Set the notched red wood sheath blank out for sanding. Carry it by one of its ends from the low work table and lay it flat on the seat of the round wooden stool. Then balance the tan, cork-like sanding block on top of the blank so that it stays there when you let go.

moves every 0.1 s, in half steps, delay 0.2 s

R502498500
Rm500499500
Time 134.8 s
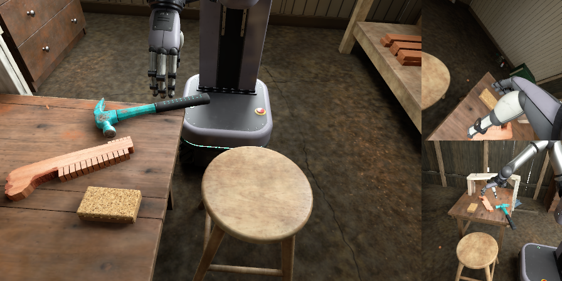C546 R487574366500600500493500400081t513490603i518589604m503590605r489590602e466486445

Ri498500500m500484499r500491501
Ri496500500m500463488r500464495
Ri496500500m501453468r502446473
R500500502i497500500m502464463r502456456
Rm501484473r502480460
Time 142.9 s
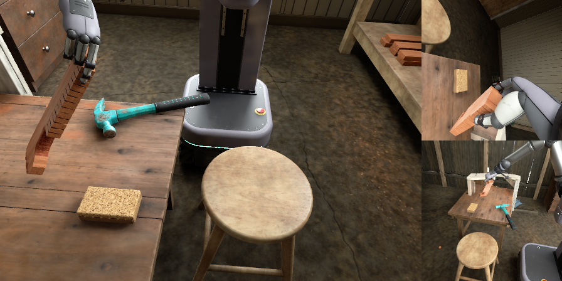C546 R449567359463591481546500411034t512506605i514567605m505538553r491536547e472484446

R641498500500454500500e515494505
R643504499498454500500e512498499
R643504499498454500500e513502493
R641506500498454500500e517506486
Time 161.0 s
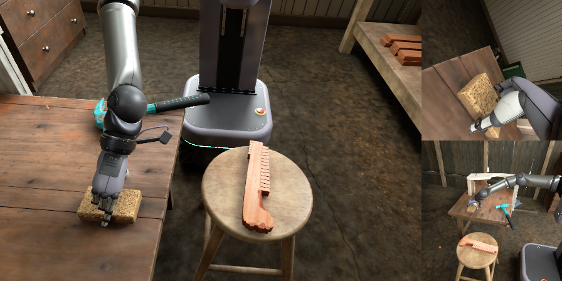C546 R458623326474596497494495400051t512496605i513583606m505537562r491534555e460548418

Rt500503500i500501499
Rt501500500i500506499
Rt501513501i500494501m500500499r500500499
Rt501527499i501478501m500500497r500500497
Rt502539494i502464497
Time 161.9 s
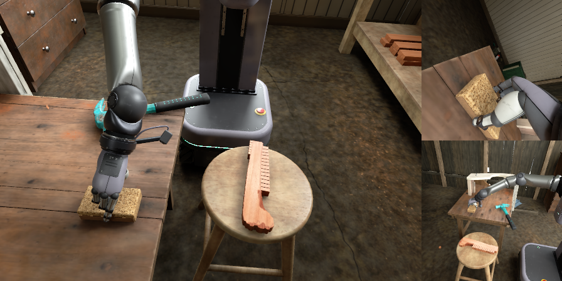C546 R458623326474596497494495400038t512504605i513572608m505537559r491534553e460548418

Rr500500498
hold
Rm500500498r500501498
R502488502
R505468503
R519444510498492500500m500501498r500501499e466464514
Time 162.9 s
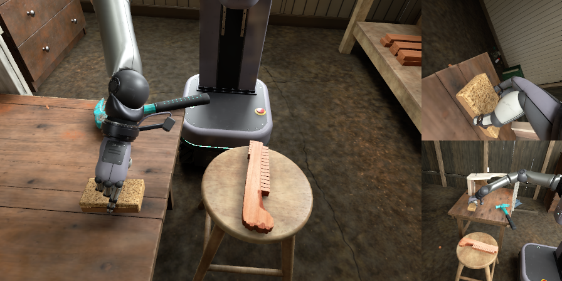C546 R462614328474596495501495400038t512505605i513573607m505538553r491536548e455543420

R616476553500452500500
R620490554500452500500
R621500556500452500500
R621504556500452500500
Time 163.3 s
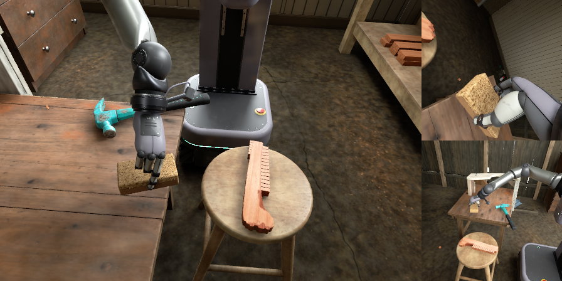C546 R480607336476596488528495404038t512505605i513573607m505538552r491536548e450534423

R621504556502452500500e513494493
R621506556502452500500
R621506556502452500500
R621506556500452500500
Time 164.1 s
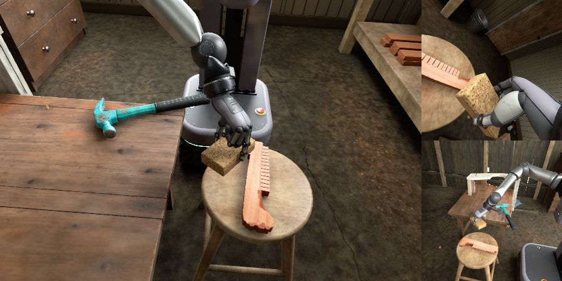C546 R520609354486596477574495433038t512505605i513573607m505538552r491536548e456531420

R591572540500468500500
R568590530
R541594520500492500500
R521576510
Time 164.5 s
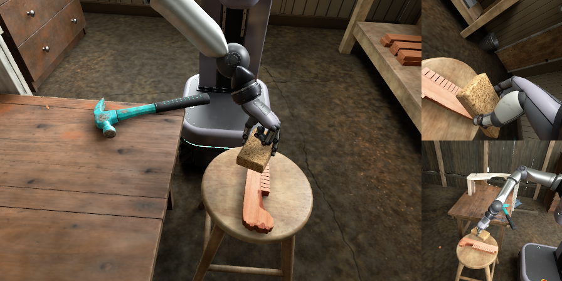C546 R536615361491596475587495450038t512505605i513573607m505538552r491536548e464535416

R507546505t504536493r500501499
R502520502
hold
hold
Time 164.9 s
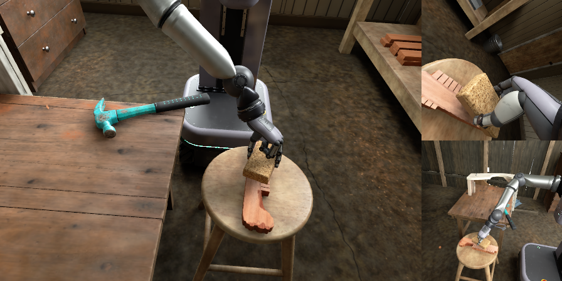C546 R541629363492596475588495453038t513505605i513573607m505538552r491536547e469546414

hold
R502518500500498500500
R502538498500496500500e510534500
R502544498
R500536498
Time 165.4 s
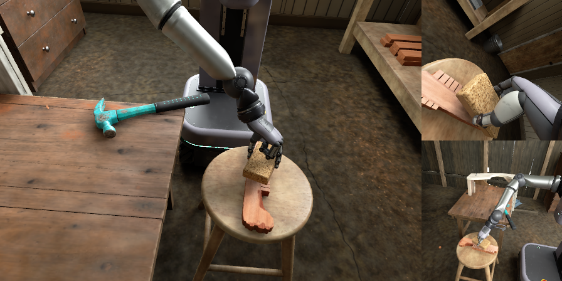C546 R541630363492596475588495454038t514505605i513573607m505538552r491537547e469547414

R500520500
hold
hold
hold
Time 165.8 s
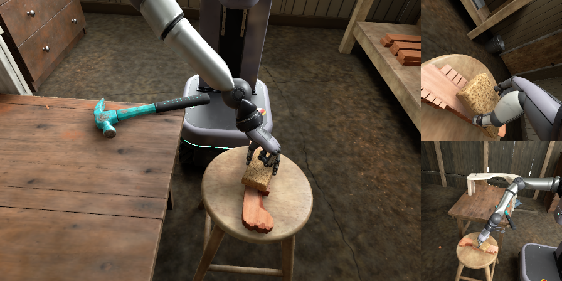C546 R541637362493596475589495455038t514505605i512573607m505538552r491537547e471552414

Rt501519499i501484500
R500500502t501500500i500499500
Rt500498500i500501500
R500494500t500498500i500502500
R500474500t500497501i500503500
R500450502t500490499i500506499m500499502r500499502
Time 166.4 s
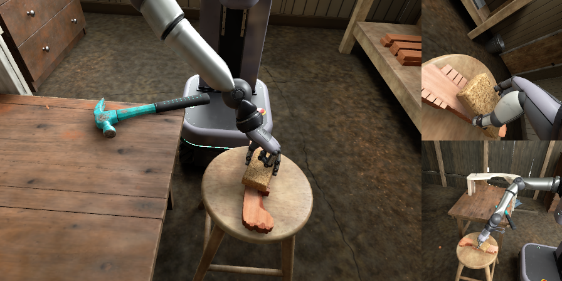C546 R541637363492596475589495455041t513502605i512575607m505538552r491537547e471552414

R498420509t500489498i500508498m500500505r500499504
R492400518t500492498i501508498m500500505r500499504
R485388534i501507498m500500505r500499505e454420514
R482388547m500500505r500499504e442422525
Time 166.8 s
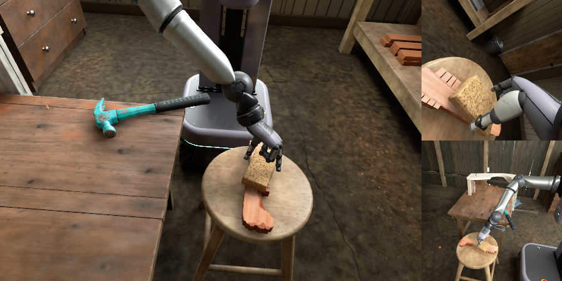C546 R541630363493596475589495455053t513494605i512581606m505537554r491536549e470547414

R480402549i500503499m500499504r500499504
R483420545t500499500
R488448531m500500502
Rm500500501
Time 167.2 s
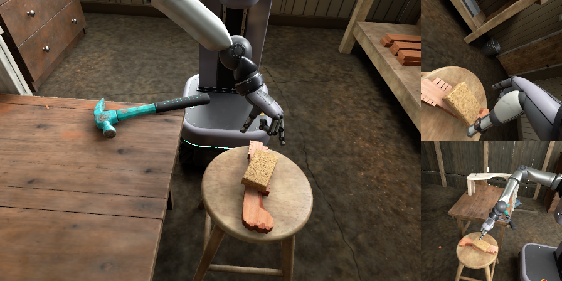C546 R538612369493596474589495455060t513490603i513588604m505537561r491534554e461534417

hold
hold
hold
hold
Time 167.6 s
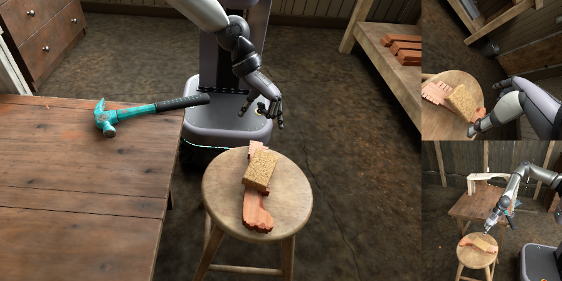C546 R536606373493596475589495455060t513490603i513589604m505537562r491534555e458529420

hold
hold
R500500500
hold
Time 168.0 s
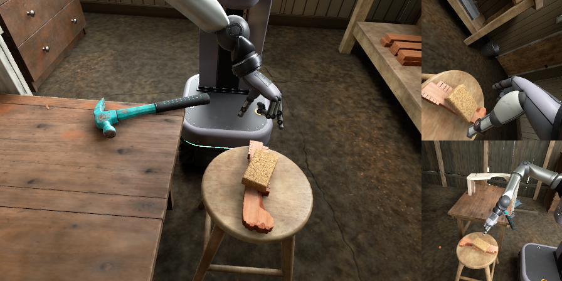C546 R536606373493596475589495455061t513489603i513589604m505537562r491534555e458529420

hold
hold
hold
hold
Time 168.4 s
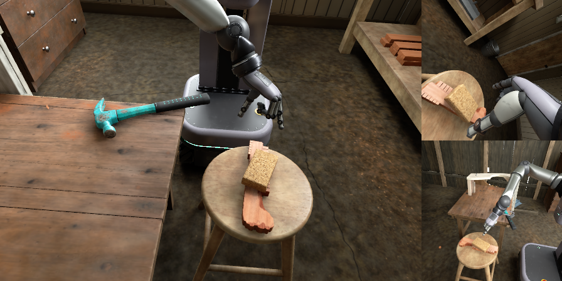C546 R536606373493596475589495455061t513489603i513589604m505537562r491534555e458529420

done
